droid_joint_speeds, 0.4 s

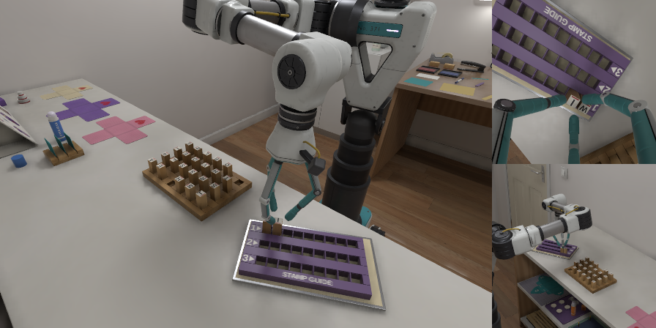R joints 105 20 -101 104 93 -83 147, 579 19 75, 5 -5 -100, 45 -89 7, 27, tips 0 -20 199, 17 10 200, -18 10 199. Torso joints 277. Base. Camera 950 221 477, -66 -51 -56, -61 79 0

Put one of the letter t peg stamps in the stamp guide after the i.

[0.02, 0.47, 0.02, 0.08, 0.04, -0.03, -1.46, 0.84, 0.000, 0.000, 0.000, 0.000, 0.000, 0.000, 0.000, 0.000, 0.000, 0.000, 0.000, 0.000, 0.000]
